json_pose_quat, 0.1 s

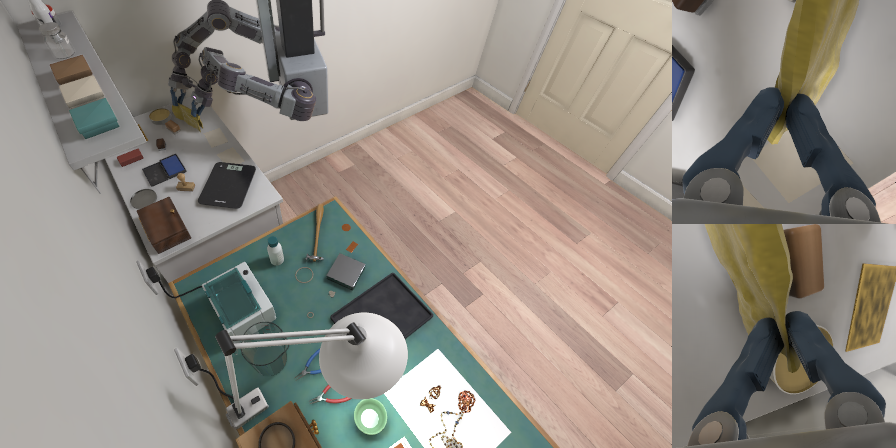R 519 -157 147, 37 46 -81, 61 54 58, 2. L 444 -65 148, 55 15 -82, -64 -57 -52, 1. Base. Camera 214 1382 1182, -15 -57 -81, -97 26 -1
{"right": {"position": [0.519, -0.157, 0.147], "rotation": [0.082, 0.376, 0.874, 0.296], "gripper": 0.002}, "left": {"position": [0.444, -0.065, 0.148], "rotation": [0.195, -0.856, 0.423, -0.223], "gripper": 0.001}, "base": [0.000, 0.000, 0.000]}

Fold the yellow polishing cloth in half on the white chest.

{"right": {"rotation": [0.083, 0.380, 0.873, 0.296], "gripper": 0.005}, "left": {"position": [0.445, -0.065, 0.148], "rotation": [0.194, -0.855, 0.427, -0.224], "gripper": 0.000}}
